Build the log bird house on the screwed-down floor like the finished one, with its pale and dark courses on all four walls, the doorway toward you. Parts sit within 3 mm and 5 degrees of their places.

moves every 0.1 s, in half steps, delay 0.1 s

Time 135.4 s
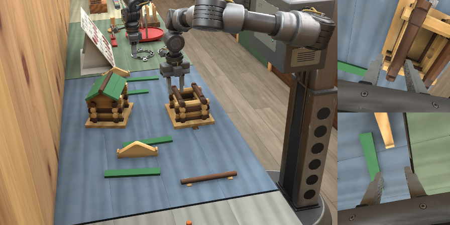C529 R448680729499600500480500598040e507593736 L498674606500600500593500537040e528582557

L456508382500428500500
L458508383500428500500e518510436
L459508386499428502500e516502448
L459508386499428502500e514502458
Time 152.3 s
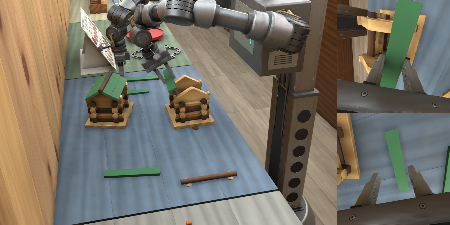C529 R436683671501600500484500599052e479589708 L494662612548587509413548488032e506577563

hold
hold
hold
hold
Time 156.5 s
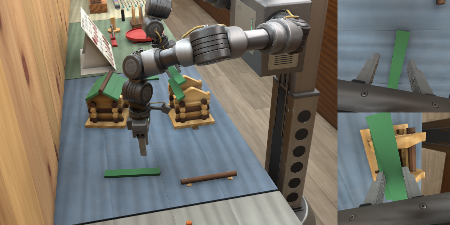C529 R501658616536593507590463525032e486573673 L471685521502600501498501400052e524590509

R510498491 L495502487
hold
hold
hold
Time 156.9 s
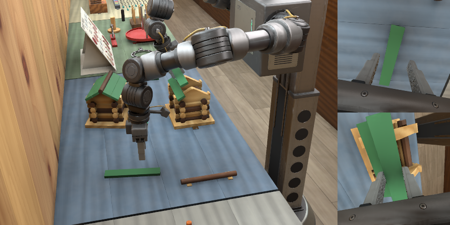C529 R503658614538592508590461519032e486574669 L470685518500600500503500400052e525591507

hold
hold
R497500501
hold
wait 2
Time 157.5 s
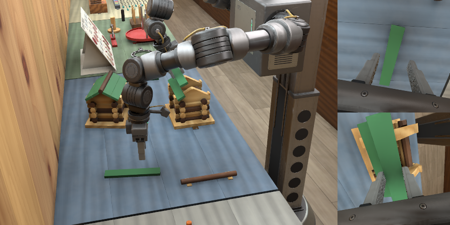C529 R503658614538592508590461519032e486574669 L470685519500600500503500400052e525591507

R508516501499502493500 L479536502
R516530503499502487500 L462570503
R517540505501500487500 L451592502
R514534504501500494500 L452584500
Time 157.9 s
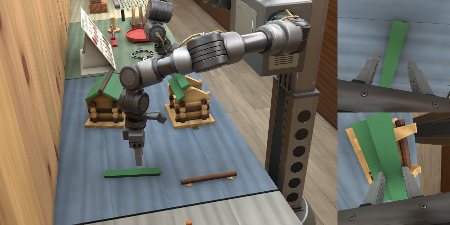C529 R505661615543590507588456518032e485577670 L465693519500600500503500400052e522596510

R514526502 L468566499502500501500
R514516502 L485542500
R508508501 L496520500
R500506500
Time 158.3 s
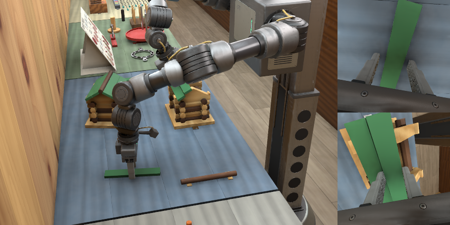C529 R506666615544589507587455518032e483582670 L460705519500600501503501400052e516607519

hold
hold
hold
hold
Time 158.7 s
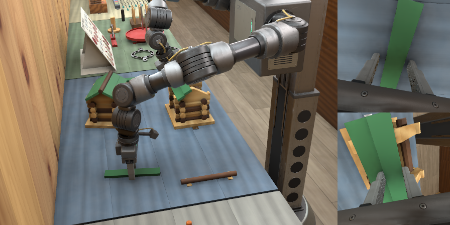C529 R506667615544589507588455518032e483583670 L459706519500600501503501400052e515608519

hold
hold
R500500500500500500520 L500500500500500500460
L500500500500500500460
L500500500500500500460
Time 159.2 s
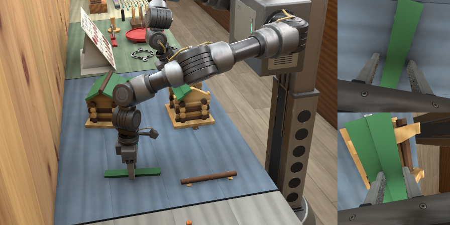C529 R506667615544589507588455518032e483583670 L459706519500600501503501400047e515608519

L500500500500500500460
hold
hold
R496490500 L502488501
R484474502500498500500 L501470503500502500500
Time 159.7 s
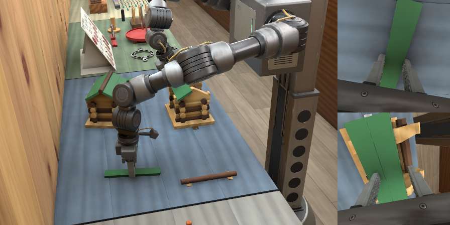C529 R507667615544589507588455518052e483583670 L459706519500600501503501400032e515608519

R466464518495492502500 L508448517499508502500
R445468546489480504500 L520432539498516505500
R425484576485470509500e500456559 L535428568496526509500
R414500595482462512500e499462572 L545432592496536514500
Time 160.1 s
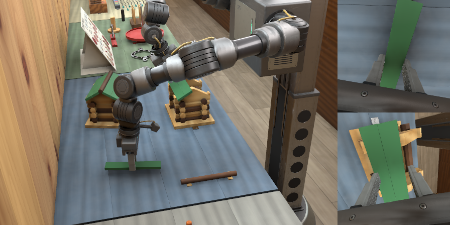C529 R501662618543590507587457524052e484578673 L461698522498600500498500400032e518601515

R407514605479458513500e497472580 L553440609495544515500
R408522608480456511500 L555444612494546515500
R406524607482454512500 L555444612492546514500
R407524605483454514500 L554444611490546513500
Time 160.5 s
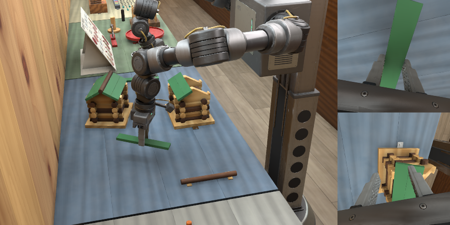C529 R484663638535594505579468552052e483572688 L470685541488599498472494404032e523591509

R407524605485454515500 L555444612489546515500
R410524604485454515500e497512566 L555444612487544514500
R409522606487454514500e495526570 L555442612485544513500
R409524606487454514500e495534570 L555444612484544512500
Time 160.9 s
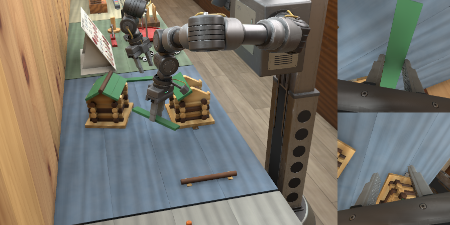C529 R466668658525597504562481576052e483572701 L481674562476597496446483418032e521582515

R406524607489452515500e497532560 L555444614484544512500e471426610
R406524607491452516500e500534555 L555444612484542512500e480408633
R407522605491452516500e499536548 L557448613482542512500e489408653
R410522604494454515500e499538541 L559458614479544513500e500416673
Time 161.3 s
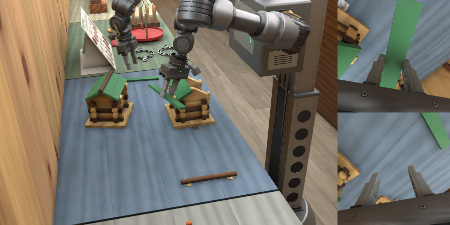C529 R448672679515599502536493593052e483578713 L491663583466594494427469439032e516567536

R410522604494454515500e499540532 L556472615477544512500e513428687
R413522597495456515500e497540523 L554488609477540512500e521450689
R426520583496462514500e496540514 L548498594481534509500e524478659
R442514562500470511500e495538507 L537502573485528509500
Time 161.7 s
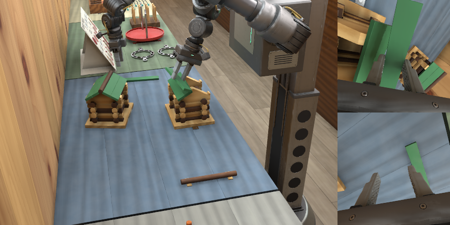C529 R431677699506600500507499600052e482585719 L502657605456589491417456467032e517553571

R463508538499480506500 L524502544491518505500
R483502514500490504500 L512502518497508503500
hold
L500500500500500500500
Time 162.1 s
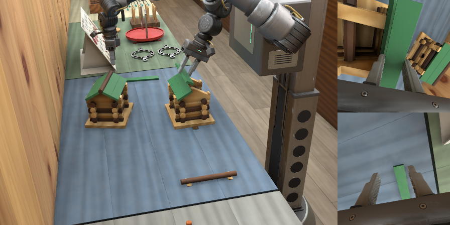C529 R423679708501600500492500600052e481591720 L508658616451587491415450482032e521552589

L500500500
hold
hold
Le495508496
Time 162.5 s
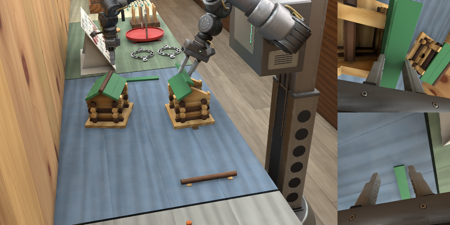C529 R423678708500600500491500600052e482591720 L508658616451587491415450482032e521552589

Le483522488
Le473536482
Le477530483
hold
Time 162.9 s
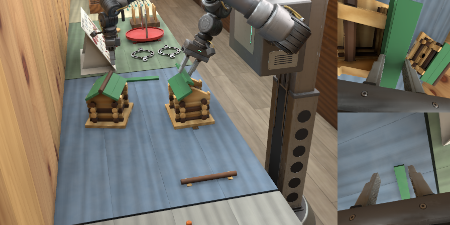C529 R423678708500600500492500600052e482591720 L508658616451587491415450482032e518556587

hold
hold
hold
B493500500
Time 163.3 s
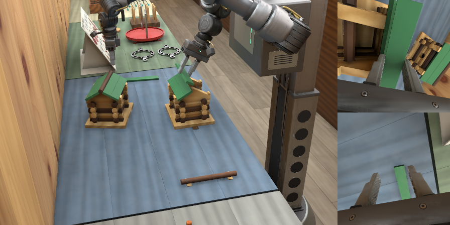C529 R423678708500600500492500600052e482591720 L508658616451587491415450482032e516558586

B479500500
B463500500
B454500500
B454500500
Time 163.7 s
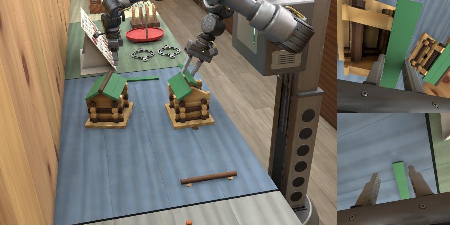C529 R429680709501600500492500600052e489591721 L513658617452587491415451482032e524558587

B464500500
B481500500
hold
R484514497
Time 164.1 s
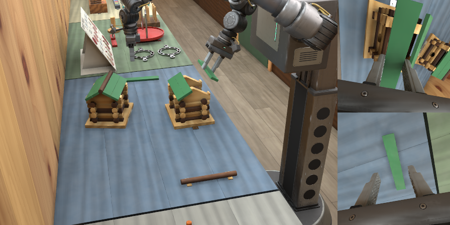C529 R447677713499600500492500600052e504591725 L532657620450586490416449482032e539558590

hold
hold
hold
hold
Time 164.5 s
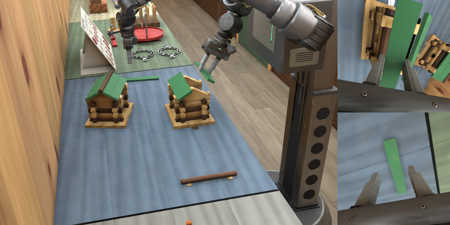C529 R444679712500600500492500600052e503591724 L529658620451587490415450482032e538558590

hold
hold
hold
hold
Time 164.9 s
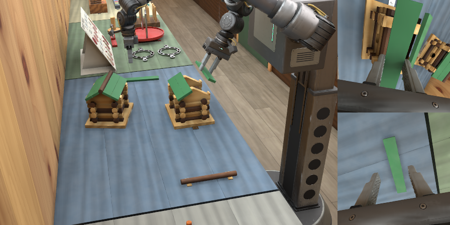C529 R444679712500600500492500600052e503591724 L529658620451587491415450482032e538558590

R504510500 L504512500e504498515
R503524499 L502528501e507500529
R500532500 L500532500e505506528
R500526500 L502526501
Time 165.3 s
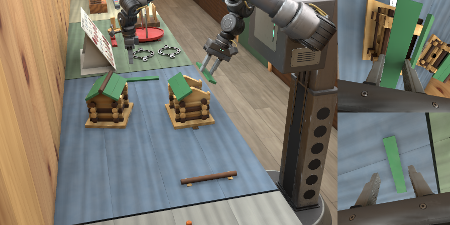C529 R445681712500600500491500600052e503592725 L530660620451587491415450482032e539558593

R501514498 L503514499
L503506499
hold
R500500500
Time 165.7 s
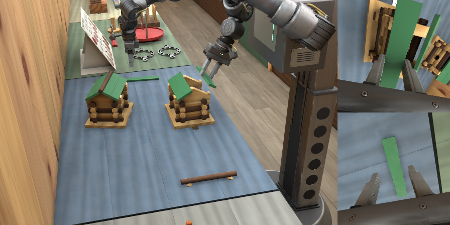C529 R445684712500600500492500600052e503594725 L530664620451587490415450482032e539559595

hold
R510520502 L494508499
R530554502e507536538 L480522496
R544582504 L472534494499498502500
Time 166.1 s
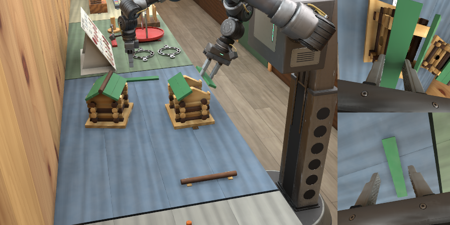C529 R445685712500600500492500600052e503595725 L530664620451587491415450482032e538560595

R545588507 L474534495
R535574505 L482528496
R522552501 L490520498
R512530499 L495512498
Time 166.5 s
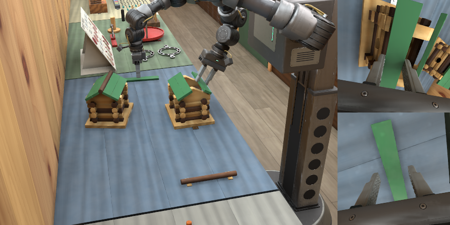C529 R453701713500600500492500600052e505604733 L525670619451586490416450482032e535566594

L501508498
R502504501
hold
R500500500 L502500501
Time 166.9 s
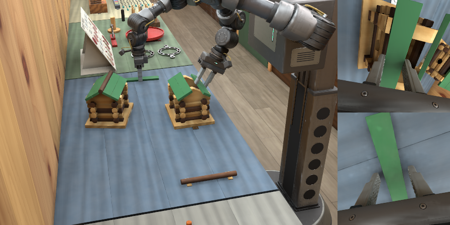C529 R455705713500600500492500600052e505606734 L525672619450586490416449482032e534568594

hold
hold
hold
hold
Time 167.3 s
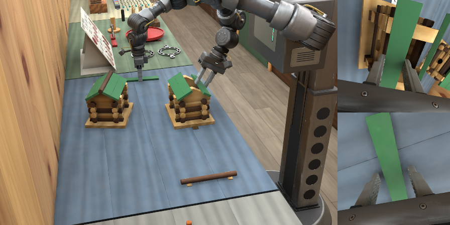C529 R455705713500600500492500600052e505606734 L525673619450586490416449482032e534568594

hold
R503498499
hold
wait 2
R500500500500498500460 L500500500500500500517
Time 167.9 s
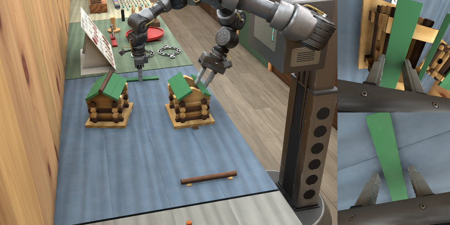C529 R455705713500600500492500600052e505606734 L525673619450586490416449482032e534568594

R500500500500498500460
R500500500500500500460
R500500500500500500467
hold
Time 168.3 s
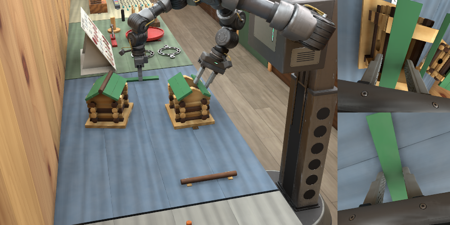C529 R455705713500600500491500600033e505606734 L525673619450586490416449482049e534568594

hold
R500496500 L501496498
R503480499 L507482499
R505460493500504500500 L515464496503498499500
R517438477499510502500 L514442473506490496500
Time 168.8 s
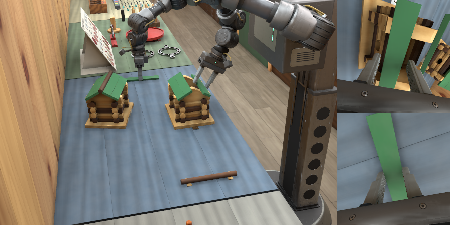C529 R455704713500600500491500600032e505605734 L525672619451586490416450482049e534567594

R532424457499518506500 L505432445511480494500e527422415
R549422434499528508500 L490446408518470493500e525428373
R559426417496536509500 L481470384524462491500e517458337
R565430407494540508500 L477498369525456487500e507504311
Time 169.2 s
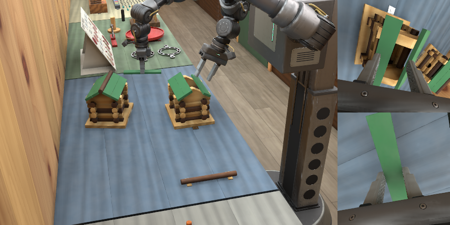C529 R460691706496600500502500600032e508598739 L526660610454588490417454469049e539555580

R566432405494540508500e503452493 L478518368524454486500e508540304
R566434405494540508500e499442478 L484532368522452486500
R567434407493540510500e497434463 L492536370521452487500
R570432406491542509500e496428450 L499536368519450487500
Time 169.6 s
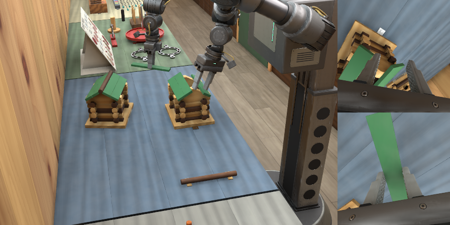C529 R472678688489599498528505596032e509589739 L522662585465593493428468439049e540559543

R572432407491542509500e495430441 L504536368519450487500
R570434406490540507500e499422428 L508536368517448486500
R569436404490540509500e501426419 L510536369515448487500e581560376
R571450400488542508500e497440407 L515536371513448486500
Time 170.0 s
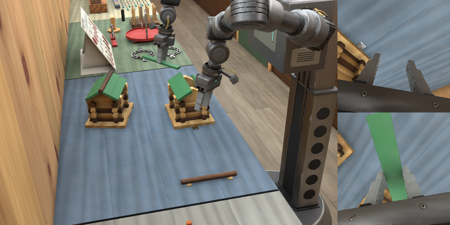C529 R486664670481598496552513584032e508575729 L522670560476597495451484415049e553570513

R576468398487544510500e495458393 L522538372513448486500e588572401
R577486394485546509500e505452371 L528536372511446485500e587564416
R578496392484546511500e515452353 L534538373509446484500e583554432
R578502392483546510500e522462348 L536534378507450484500
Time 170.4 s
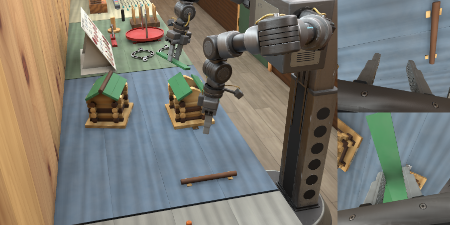C529 R499657651473596495572524565032e508565708 L525677535487599498482495402049e569582494

R579504395481546509500e529476346 L538532390506454485500
R575504400482544507500e535486352 L532524413503462488500
R569502408482540507500 L525518439501472492500
R555502426484532506500 L515508467500484496500
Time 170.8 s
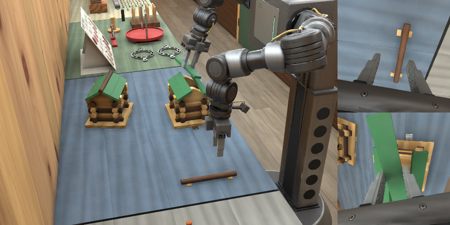C529 R514658630465593493586535538032e513559678 L532683513497600500513500401049e582588486

R541502446489522506500
R521500472495512502500
hold
hold
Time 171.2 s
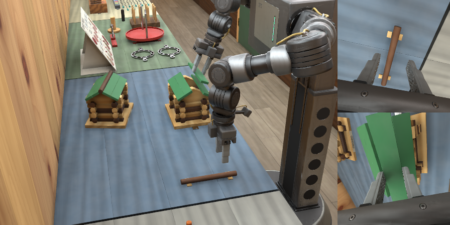C529 R523658619460592493589540520032e520559661 L534684509499600500520500402049e584589485

R499500502
hold
R496508498499500502500 L488520497500502500487
R486524496 L469554495e462540512
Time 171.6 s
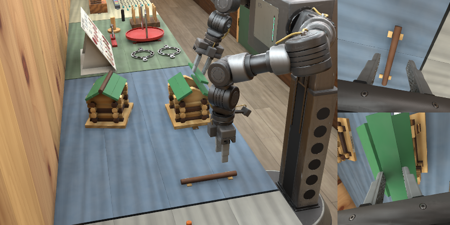C529 R523658619461592493590540520032e520559662 L534684509499600500520500402049e584589485

R478536495 L455582493501502498500e446556518
R476538494 L450588493
R480530496 L458574492
R489520500 L476552496
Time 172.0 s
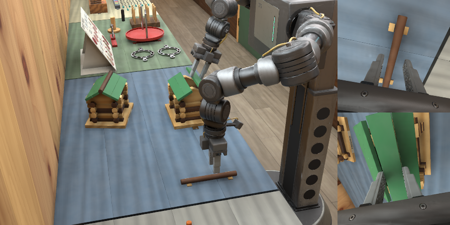C529 R520663618460591492589541520032e518564661 L528695508501600500519500402036e576597487

R496512500 L492530499
R502508501
L500504500
R502502501
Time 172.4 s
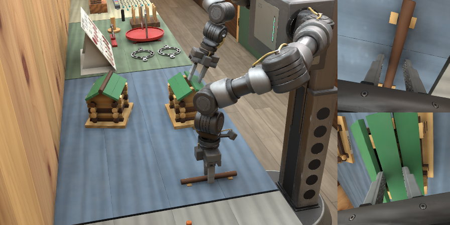C529 R518667617460591492589541520032e516567660 L524704507500600500519500402036e572602489

L500500500
hold
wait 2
R500500500500502500517 L500500500500500500464
hold
